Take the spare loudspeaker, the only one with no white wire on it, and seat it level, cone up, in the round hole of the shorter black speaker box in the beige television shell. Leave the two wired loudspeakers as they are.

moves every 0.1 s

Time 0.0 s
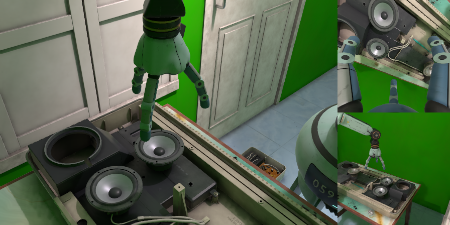C538 R499590378500600499564500423142t500418647i571541647m429541647e579496384

hold
R499506505
R498516512
R497527520
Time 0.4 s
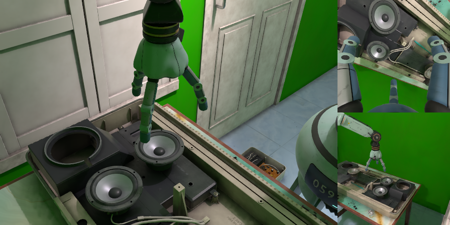C538 R498594381500600499564500423142t500418647i571541647m429541647e578497385

R497535527
R497542531
R496545531
R496544527
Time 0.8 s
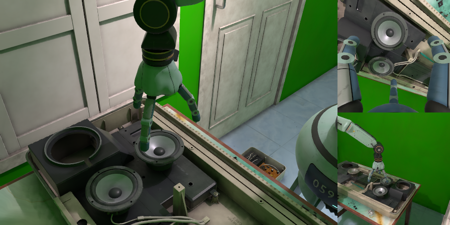C538 R496613394500600499564499423142t500418647i571541647m429541647e569501388

R497539522
R499532515
R499523509501500500500
R500513505
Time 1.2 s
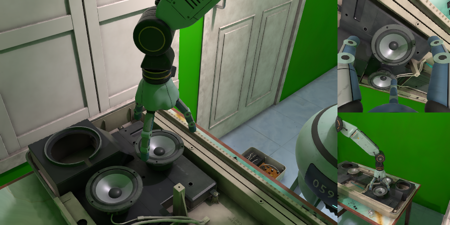C538 R496625400501600500564499423142t500418647i571541647m429541647e561506391

R500505502
hold
hold
R501507499t500501500i499500500m501500500
R502515500t500507502i491495503m509495503
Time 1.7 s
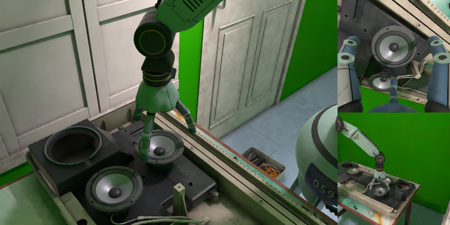C538 R496627400500600500564500423142t500418647i571541647m429541647e560507391

R502518500500500501500t500502500i498499500m502499500
R501517500t500508502i489494503m511494503
R500512500t500499499i502501499m498501499
R500509500t500497499i504502498m496502498
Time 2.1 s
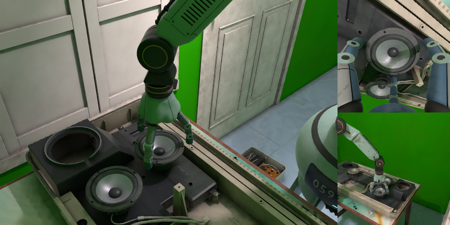C538 R496634400500600500564500423130t500425648i563536649m437536649e557510392

hold
R500501500
hold
hold
R500501500t500513500i489494500m510494500
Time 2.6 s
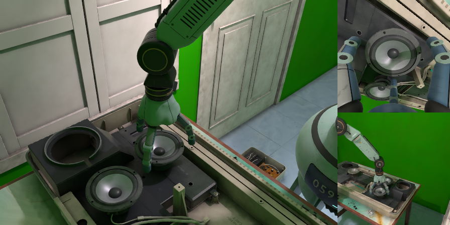C538 R496635400499600500564500423142t500420647i569540646m431540646e556510392

R500502500m511494500
Rt500510500i490494500m510494500
Rt500505500i490494500m510494500
Rt500493500i490494500m510494500
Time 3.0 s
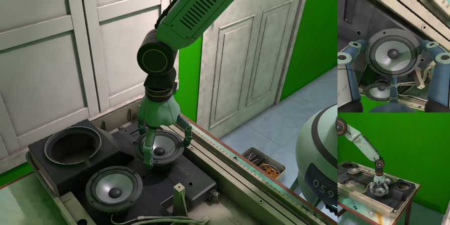C538 R496636400499600500564500423115t500433647i556533647m444532647e556510392

R500500500t500495500i499499500m501500500
Rt500502501i495498501m505498501
Rt500509501i488494501m512494501
Rt500512502i484492501m516491501
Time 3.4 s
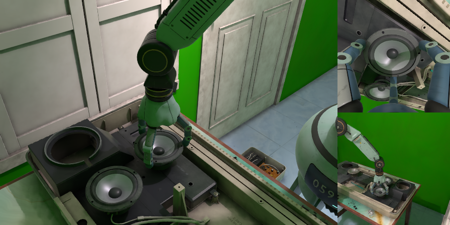C538 R496636400499600500564500423113t500431648i555531647m446531647e556510392

hold
R500499500t500509501
R500491500i484492501
R500482500500500499500m515492500
R499470501
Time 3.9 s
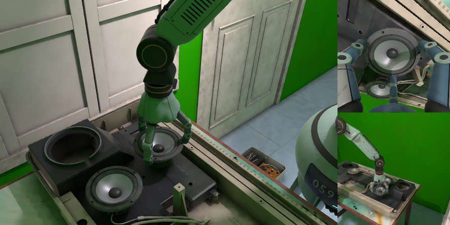C538 R496632400500600500564500423113t500431648i554530647m446530647e558509391

R496462500
R485458500
R474462499
R461473499
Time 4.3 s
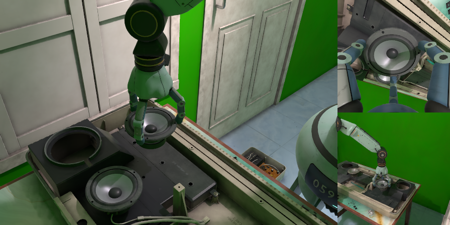C538 R490615400500600500564500423113t500431648i554530647m446530647e562505391

R453486499
R448495499
R448499498i485492500m516494500
R448501498
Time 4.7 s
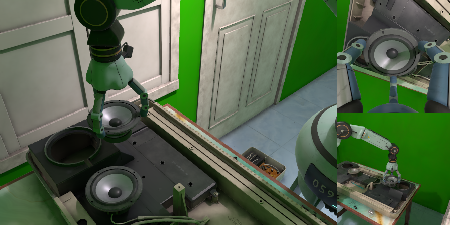C538 R469612400501600500564499423113t500431648i554530647m446530647e548518393

R449502498
R453511499
R460520499
R473526499
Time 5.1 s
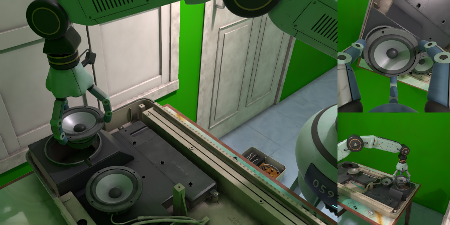C538 R449617399502600500564499423113t500431648i555530647m446531647e533540395

R485526500
R493520500
R497514500
R499507500
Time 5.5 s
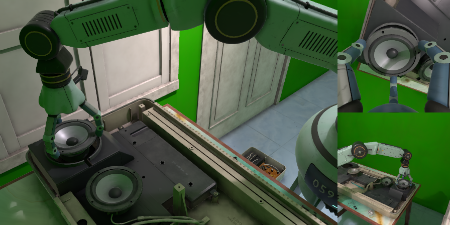C538 R444627399501600500564499423113t500431648i555530647m446531647e529549395

hold
hold
hold
hold
